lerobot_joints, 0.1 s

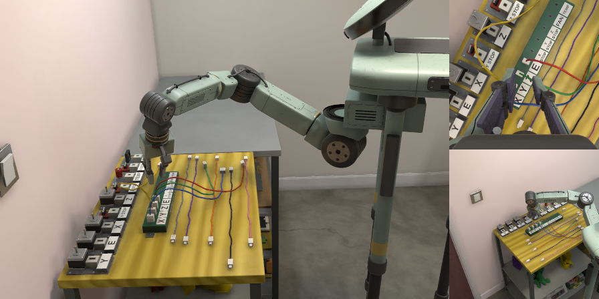R joints 13 117 -89 87 98 -103 118, 736 238 147, 26 -26 -93, -71 -70 -1, 27. Torso joints 612. Base. Camera 156 1284 754, 30 -86 -42, -95 -31 -5
{"j1.pos": 12.8, "j2.pos": 116.8, "j3.pos": -88.8, "j4.pos": 86.6, "j5.pos": 97.7, "j6.pos": -102.7, "j7.pos": 117.5, "grip.pos": 22, "t1.pos": 612.2, "forward.pos": 0.0, "left.pos": 0.0, "turn_left.pos": 0.0}

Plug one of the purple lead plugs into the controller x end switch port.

{"j1.pos": 16.6, "j2.pos": 115.8, "j3.pos": -86.3, "j4.pos": 88.6, "j5.pos": 98.2, "j6.pos": -101.4, "j7.pos": 112.0, "grip.pos": 22, "t1.pos": 612.2, "forward.pos": 0.2, "left.pos": -0.2, "turn_left.pos": 0.0}
